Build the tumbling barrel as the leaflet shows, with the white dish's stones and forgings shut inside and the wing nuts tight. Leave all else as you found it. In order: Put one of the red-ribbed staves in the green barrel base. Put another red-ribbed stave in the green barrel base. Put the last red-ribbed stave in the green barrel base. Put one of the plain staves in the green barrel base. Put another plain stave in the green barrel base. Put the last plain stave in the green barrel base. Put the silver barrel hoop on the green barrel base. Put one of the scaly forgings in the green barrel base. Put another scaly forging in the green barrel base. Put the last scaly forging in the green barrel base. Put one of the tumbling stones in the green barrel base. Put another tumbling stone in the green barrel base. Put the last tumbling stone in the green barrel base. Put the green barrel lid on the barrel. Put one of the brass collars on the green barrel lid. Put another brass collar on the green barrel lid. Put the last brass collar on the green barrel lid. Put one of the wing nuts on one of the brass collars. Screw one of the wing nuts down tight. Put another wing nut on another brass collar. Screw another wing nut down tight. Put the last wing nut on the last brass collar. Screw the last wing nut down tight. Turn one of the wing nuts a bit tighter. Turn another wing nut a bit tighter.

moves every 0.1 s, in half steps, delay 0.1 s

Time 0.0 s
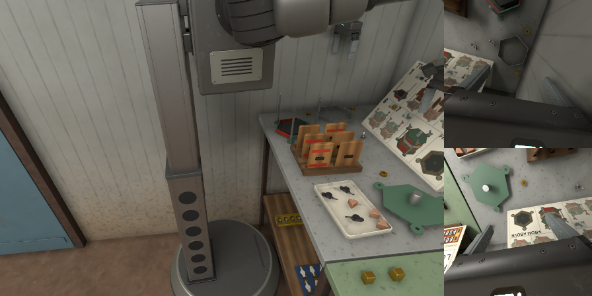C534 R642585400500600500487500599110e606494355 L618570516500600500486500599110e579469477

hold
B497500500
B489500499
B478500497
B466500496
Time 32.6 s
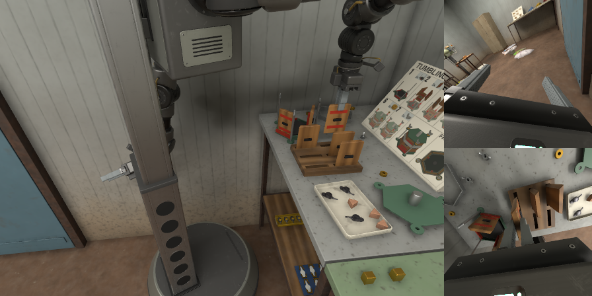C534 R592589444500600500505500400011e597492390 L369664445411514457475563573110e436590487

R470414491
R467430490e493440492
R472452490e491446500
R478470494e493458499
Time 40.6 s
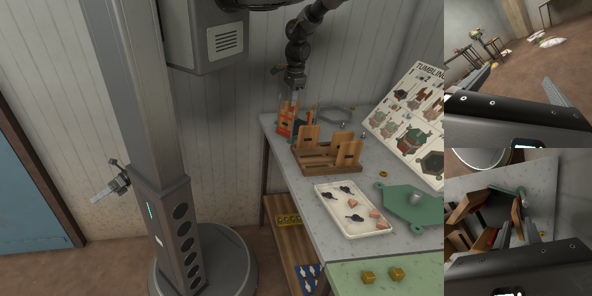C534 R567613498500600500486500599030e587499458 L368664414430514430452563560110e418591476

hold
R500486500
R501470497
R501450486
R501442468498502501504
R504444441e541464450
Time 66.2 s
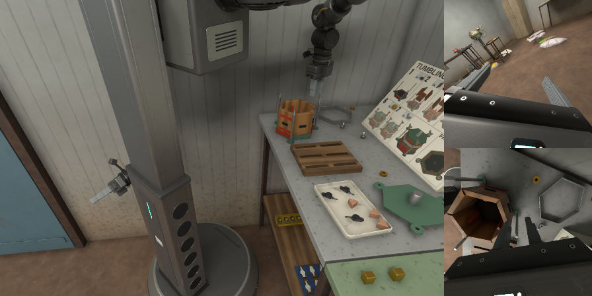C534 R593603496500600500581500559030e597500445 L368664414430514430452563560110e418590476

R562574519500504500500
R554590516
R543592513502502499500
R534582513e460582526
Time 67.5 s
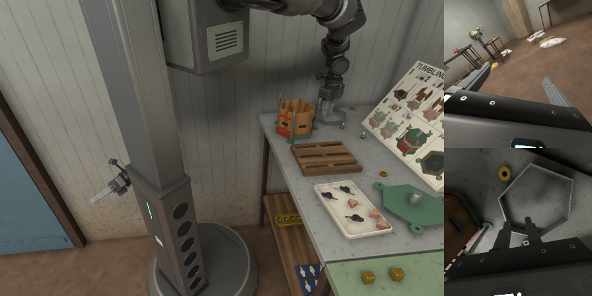C534 R608629500500600500582500557030e585524454 L368664414430514430452563560110e418590476

R507498483
R517498464
R525496441
R535496417
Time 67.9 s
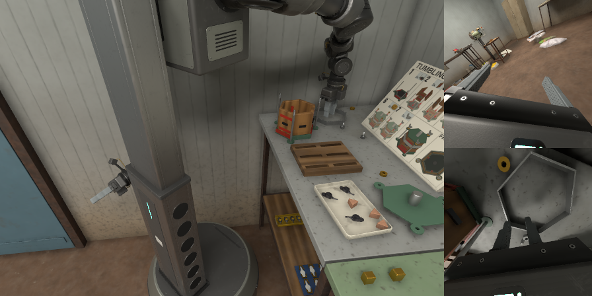C534 R610628495500600500582500557030e588523451 L368664414430514430452563560110e418590476

R541494403
R545496394
R546494388
R545494389
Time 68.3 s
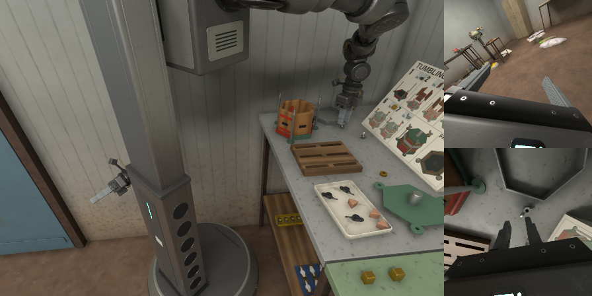C534 R620627472500600500582500557030e603517429 L368664414430514430452563560110e418590476

R544494392
R547496390e528494401
R546496391
R544496397
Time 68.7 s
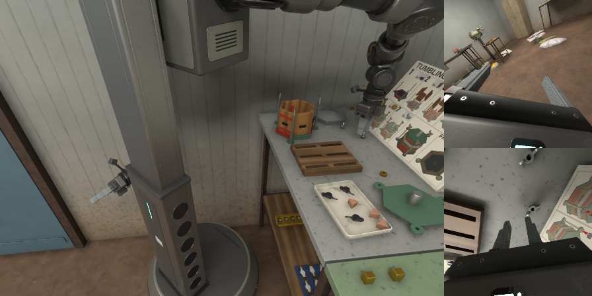C534 R629626450500600500582500557030e609515409 L368664414430514430452563560110e418591476

R537494409
R530496429
R520496453
R513498473
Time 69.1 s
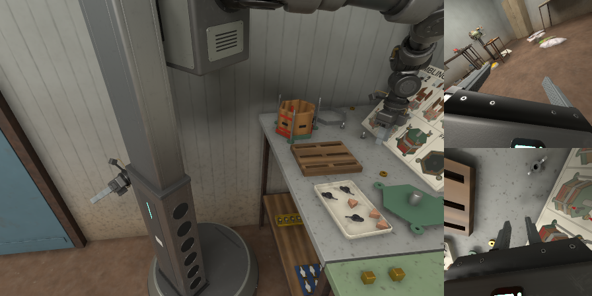C534 R636625435500600500582500557030e611513398 L368664413430514430452563560110e418590476

hold
hold
hold
B500500501
B500500509
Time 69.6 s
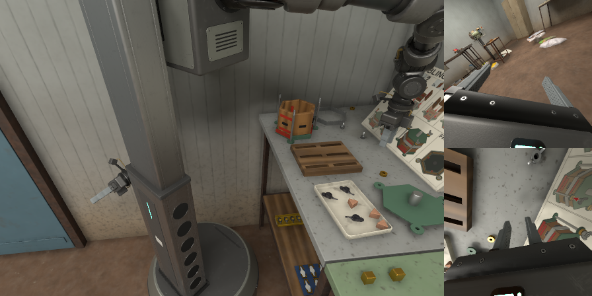C534 R636625434500600500582500557030e611513397 L368664414430514430452563560110e418590476

B500500525
B500500542
R498498505 L500500500 B500500556
R498498505 B500500564
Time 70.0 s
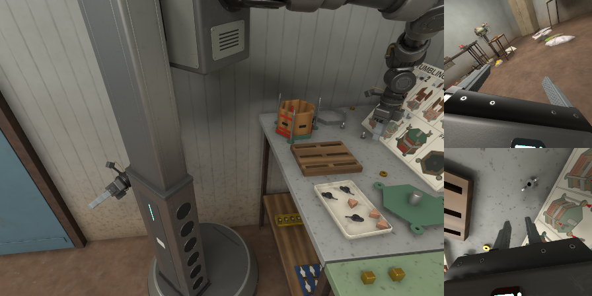C534 R635625448500600500577500563030e613513406 L370664406437514424447563556110e415590473

R498498505 B500500568
R498500501 B500500565
L499500498 B500500558
B500500546
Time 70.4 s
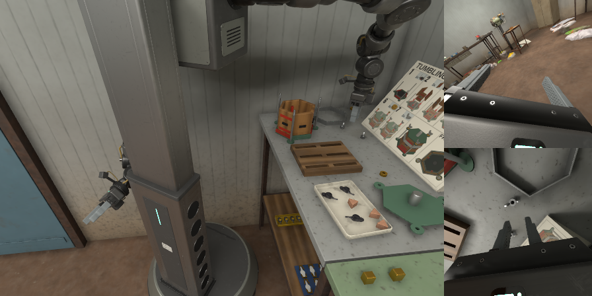C534 R626625486500600500562500578030e613513443 L376664387454514412436563544110e405590461

R501500497 B500500531
R503500496 B500500514
R503500494 L499500503
hold
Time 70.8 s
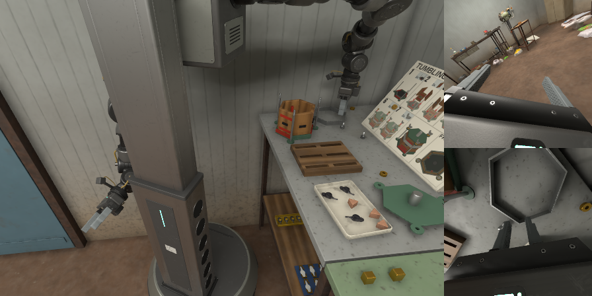C534 R623625495500600500557500582030e612513452 L378664382459514410434563540110e403590458

L500500500
hold
hold
R501500502500510500500
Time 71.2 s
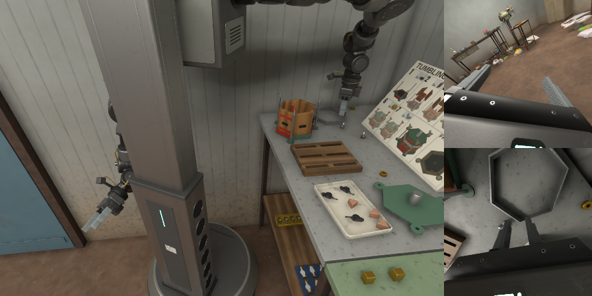C534 R623625495500600500558500582030e612513451 L378664383459514410434563540110e403590458

R505502502500524500500 L500500500
R510504506500544500500
R512504509500564500500
R516506512500582500500
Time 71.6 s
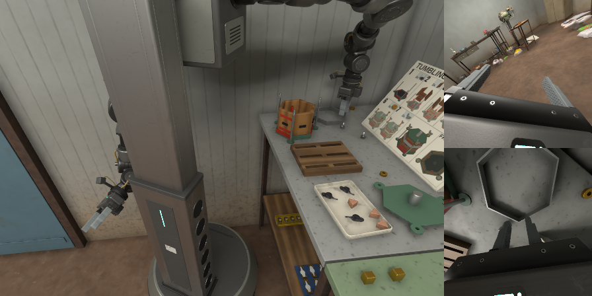C534 R625626496500600500579500562030e612515451 L378664383459514410434563540110e403590458

R519506515500592500500
R519508515500598500500
R519508515500598500500
R518506513499588498500
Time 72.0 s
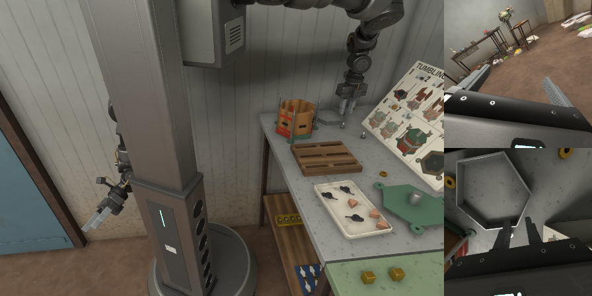C534 R629627498499600500600501499030e609521453 L378664383459514410434563540110e403590458

R516504512499576498500
R509504509500554500500
R507502505500536500500
hold
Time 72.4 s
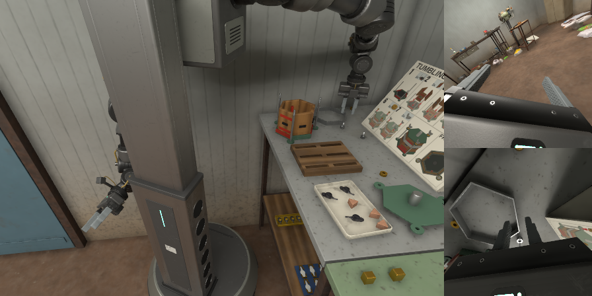C534 R631628500499600500591500458030e607524456 L378664383459514410434563540110e403590458

hold
R500500500502500499500
hold
R500500500500500500500
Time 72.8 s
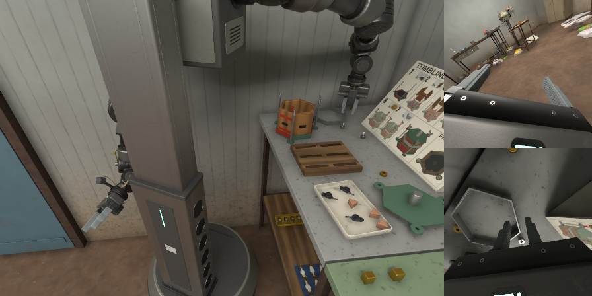C534 R631628500500600500590500456030e607524456 L378664383459514410434563540110e403590458

R500500500
hold
R496508502
R497522506
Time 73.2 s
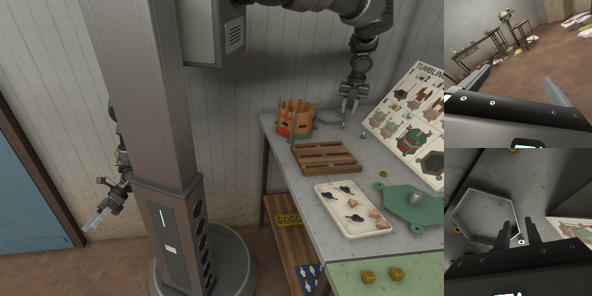C534 R631629500500600500590500456030e607525456 L378664383459514410434563540110e403590458

R495532507
R498530505
R498522501500500500470
hold
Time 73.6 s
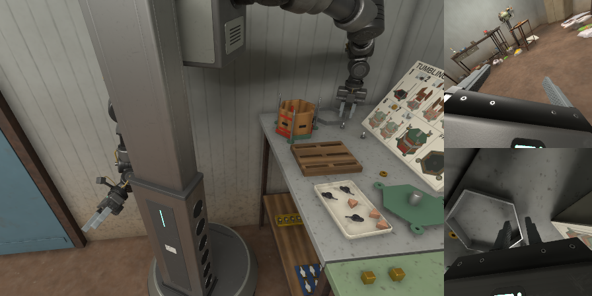C534 R631634502500600500590500456030e604529459 L378664383459514410434563540110e403591458

hold
hold
hold
hold
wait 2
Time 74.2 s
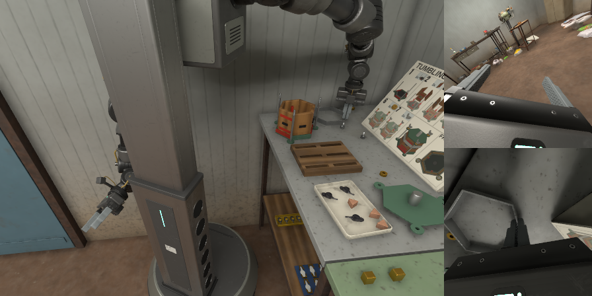C534 R631635501500600500590500456002e603529459 L378664383459514410434563540110e403591458

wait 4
R499486503
R498468501
R495440498
R492416493
R484394491501498502500
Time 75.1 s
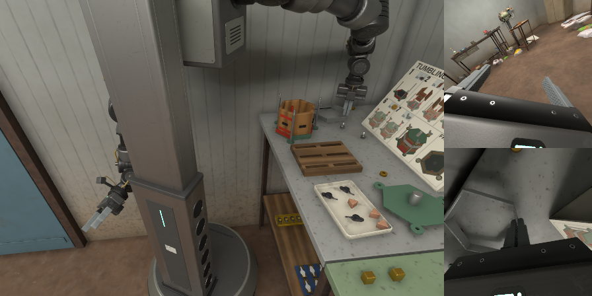C534 R630627501501600500590500456002e609522454 L378664383459514410434563540110e403591458

R476382486
R467382481
R458388477
R443406470498498501500e521444450
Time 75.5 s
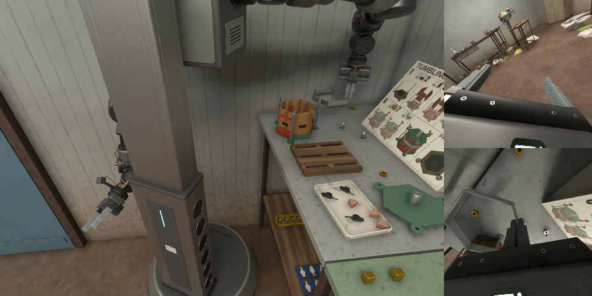C534 R625604498501600501590500457002e616508442 L378664383459514410434563540110e403590458

R428424459498496501500e517444456
R412448450499496503500e515448460
R399464443499496503500e510462463
R394478439499496503500e506472469
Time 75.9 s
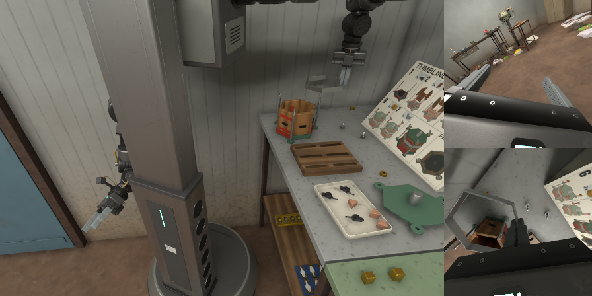C534 R610590490501600501591499459002e619498434 L378664383459514410434563540110e403590458

R397488440497496504500e503480485
R408510448e501498497
R425534459499498503500e499518507
R452558474499498503500e497534511
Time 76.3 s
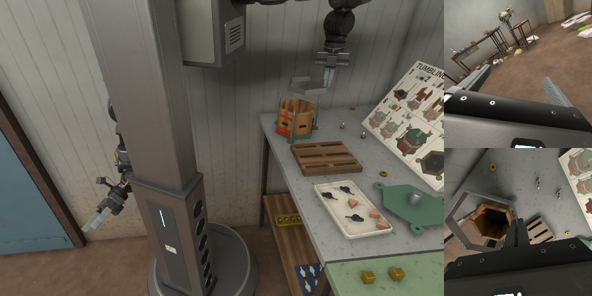C534 R592589480501600500592499461002e619496432 L378664383459514410434563540110e403590458

R474568485e497540511
R490560494e495540507
R496540497e497532499
R497518499e499514498
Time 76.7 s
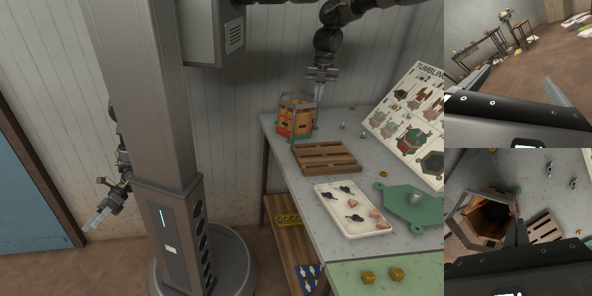C534 R586602476500600499593499462002e618505435 L379664383459514410434563540110e403590458

Re499504498
R498498501
hold
hold
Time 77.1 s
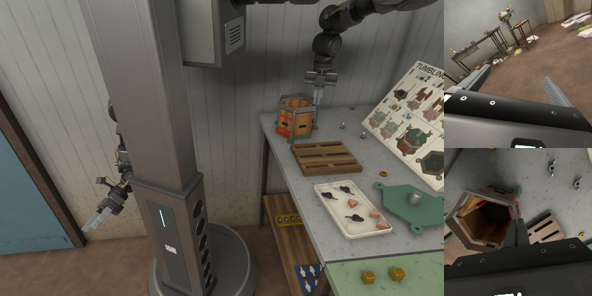C534 R586604476500600500593500462002e618506434 L378664383459514410434563540110e403590458

R498500501502500504500
R498502501
R498506501502498504500
R498508501
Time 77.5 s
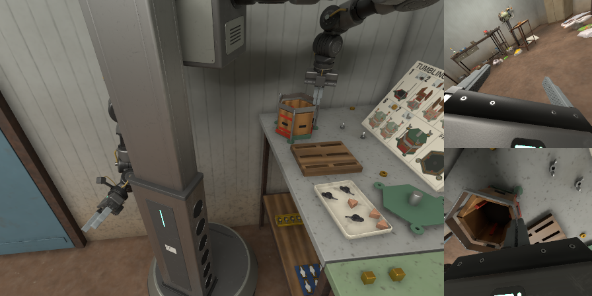C534 R585604476499600500593501462002e618506434 L378664383459514410434563540110e403590458

R498510501
R498512501
R498514501
R500512500
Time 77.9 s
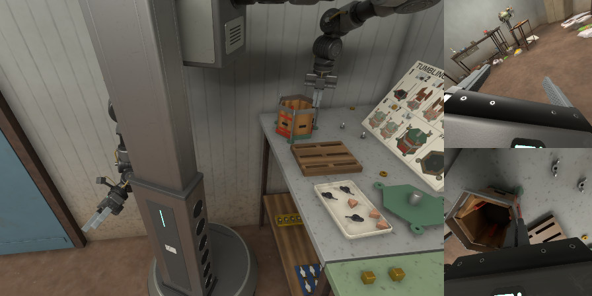C534 R585607477499600501593502463002e618508434 L378664383459514410434563540110e403590458

hold
hold
hold
R498500501500500500511
hold
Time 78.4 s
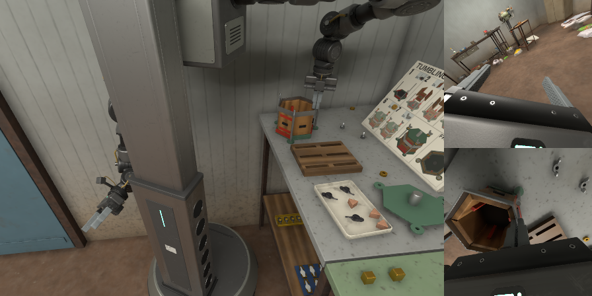C534 R585608476499600501593502463002e618508434 L378664383459514410434563540110e403590458

hold
hold
hold
hold
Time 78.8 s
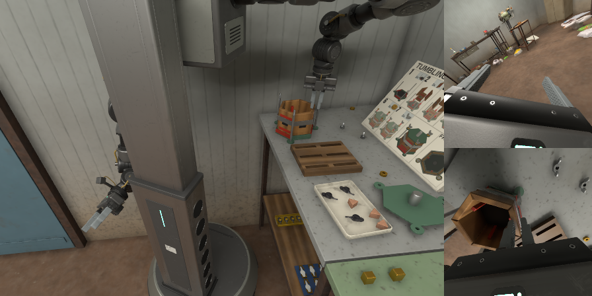C534 R585608477499600501593501463013e618508434 L378664383459514410434563540110e403590458

R505496497
R513492495
R529492491
R547498486
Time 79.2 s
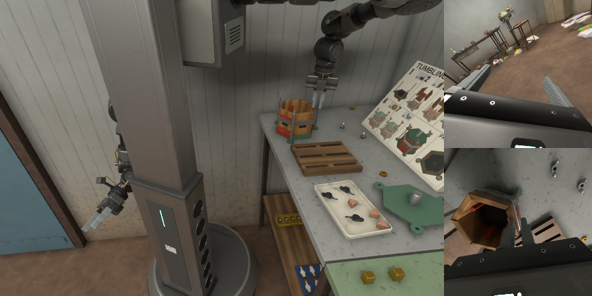C534 R588607476499600501593502463013e619507432 L378664383459514410434563540110e403590458

R558506482499500498500
R559512484
R547514486
R532512492
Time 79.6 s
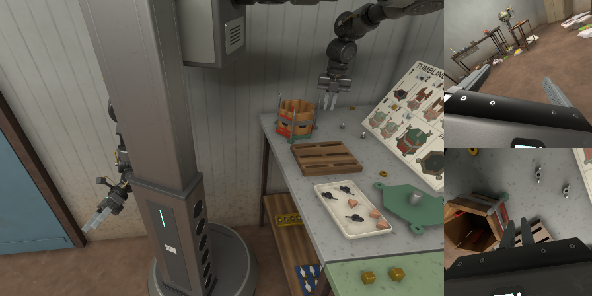C534 R598609473499600500593501463013e619507426 L378664383459514410434563540110e403590458

R513506495
hold
hold
hold
hold
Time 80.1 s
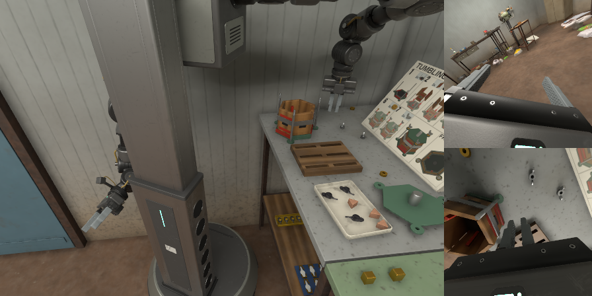C534 R601610472499600500593501463013e620507424 L378664383459514410434563540110e403590458

B497500496
B488500484
B476501466
R499496489 L497502495 B465502450
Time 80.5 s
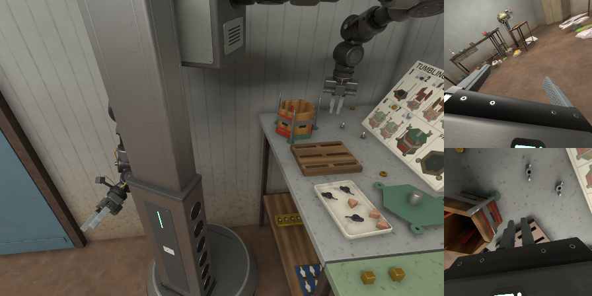C534 R601611462499600499591501459013e617507412 L375663383455513412435563543110e403590457

R499496485502502499500 L496504493 B456502439
B452503435
B452503433
L498500505 B456503438
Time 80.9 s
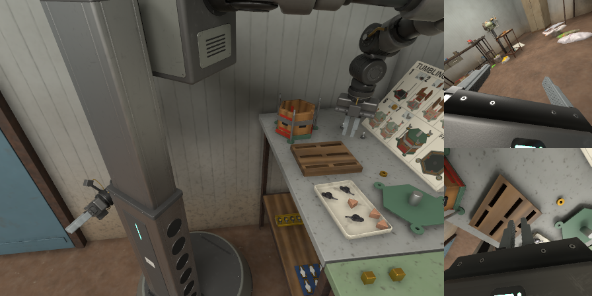C534 R595610415499600500581501442013e602507365 L358664382439514422445563555110e400590450

L500498504 B464502451
B475501467
R504500507 B488500485
R504502512 L504498503
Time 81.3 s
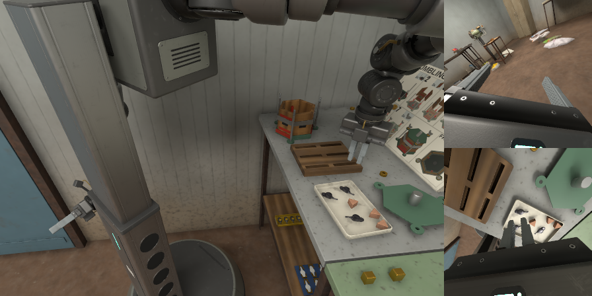C534 R588610391500600501575501433013e590507342 L348664383431515429451563560110e397591447

hold
R503502505
hold
hold
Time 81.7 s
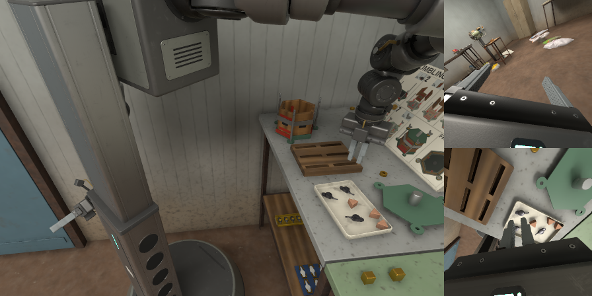C534 R589610394499600500575500434013e590507342 L349664384431514429451563560110e397591446

hold
hold
hold
R500506491500506500500
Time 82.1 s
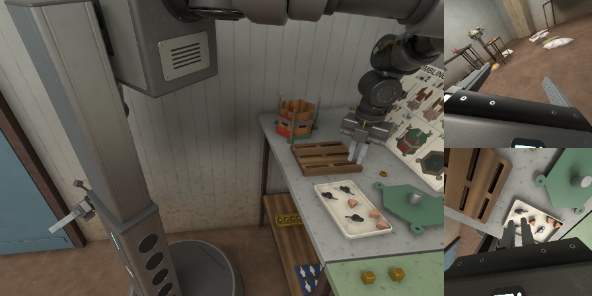C534 R588610393500600500575501433013e589507341 L348664384431514429451563560110e397590446

R496514475500516500518
R492526452500530500500
R489538433500544500500
R487548418500556500500
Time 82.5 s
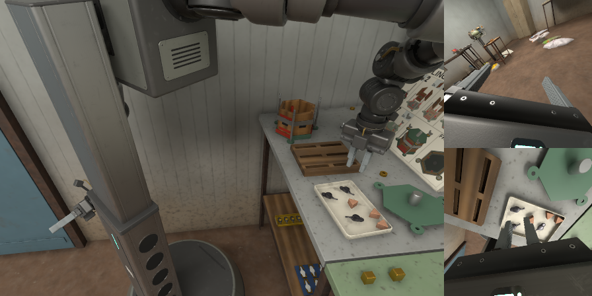C534 R587615384500600500560500420031e587509335 L348664384431514429451563560110e397590446

R484554408500562500500
R485552410500558500500
R488544423500550500500
R493532445499538498500
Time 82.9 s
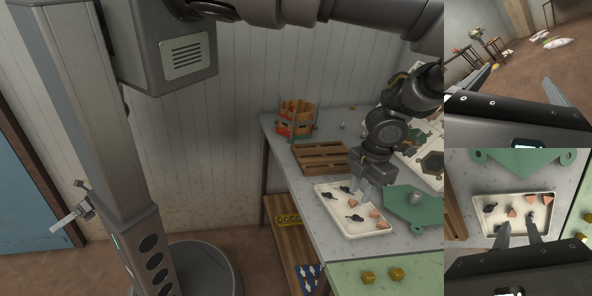C534 R584624369499600500528500404031e583512325 L348664384431514429451563560110e397590447

R495522466499524498500
R497510486500512500500
hold
hold
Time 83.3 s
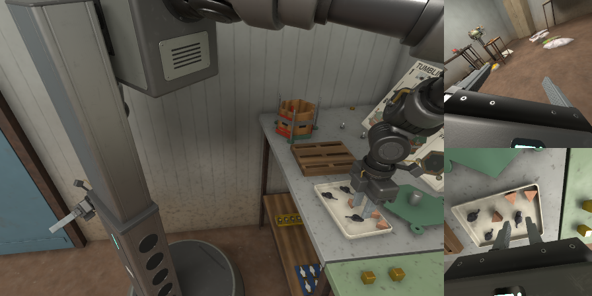C534 R583628362500600500512500401031e581513321 L348664384431514429451563560110e397590446

R498504496500504500500
R496510493500508500500
R495516491500508500500
R496520493500506500500
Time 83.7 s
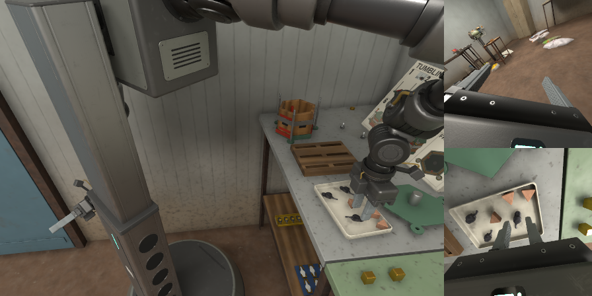C534 R583630361500600500508500400031e580513321 L348664384431514429451563560110e397590446

R498522496
R500524500
R500524500
R500520500500500500468
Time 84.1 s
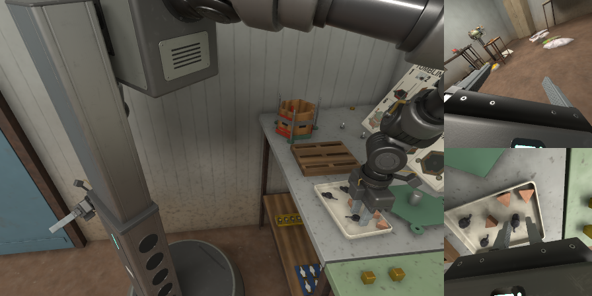C534 R583635361500600500507500400031e581516323 L348664384431514429451563560110e397590446

hold
R500502500
hold
hold
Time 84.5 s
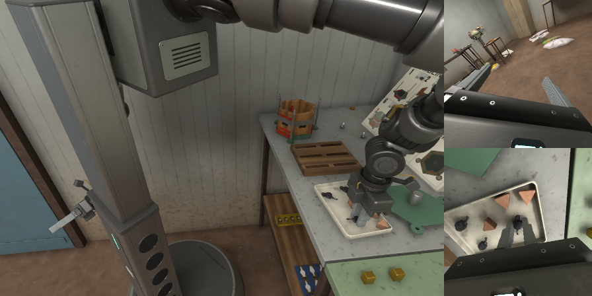C534 R583636361499600500507500400019e581517323 L348664384431514429451563560110e397590446

hold
R500486500
R499470503
R498452517e503472494
R497444536
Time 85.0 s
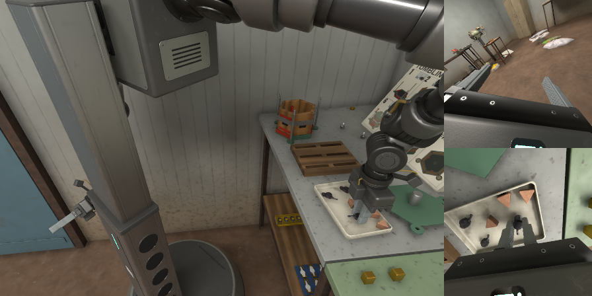C534 R583631362500600500507500400018e581514322 L348664384431514429451563560110e397591447

R496442564
R491450589
R490462612
R492470627
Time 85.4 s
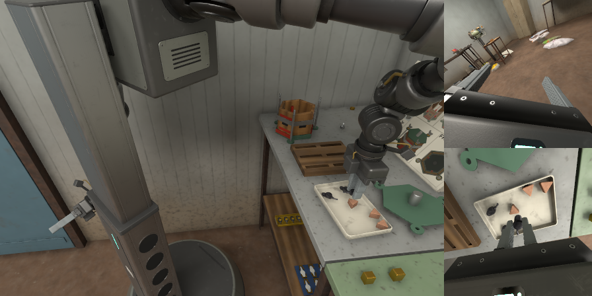C534 R581621378500600500507500400018e585512331 L348664384431514429451563560110e397591446

R490474633
R490476633
R488476629e519502624
R489476631e512496628
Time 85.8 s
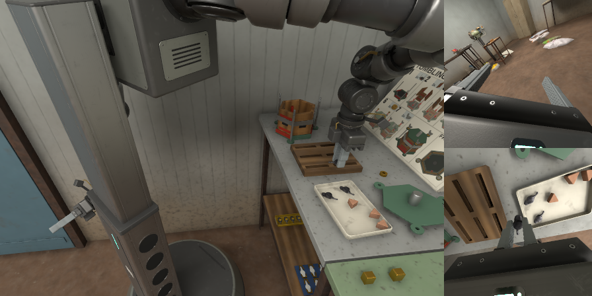C534 R580616402499600500507500400018e590514348 L348664384431514429451563560110e397591446

R489476631
R488476634
R489474631
R489474631
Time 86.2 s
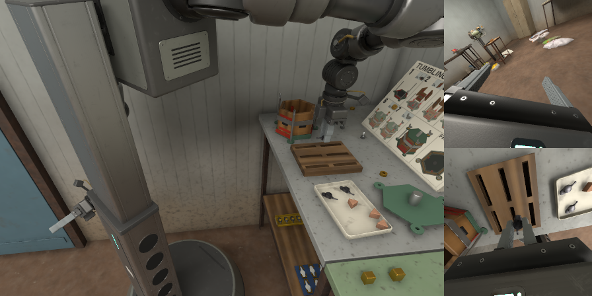C534 R577611432499600500507500400018e590514380 L348664384431514429451563560110e397590447

R489476631
R488478634
R490484633
R491488630
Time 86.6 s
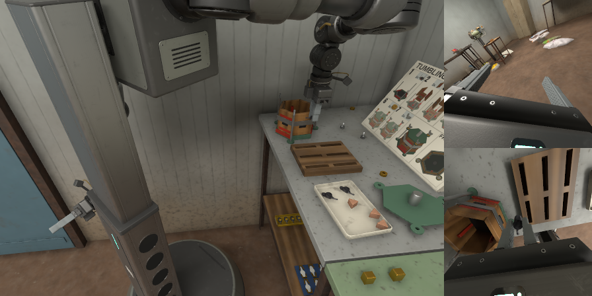C534 R576607459499600499507500400018e583513405 L348664384431514429451563560110e397590447

R490492619
R491496601
R493498572
R497498545
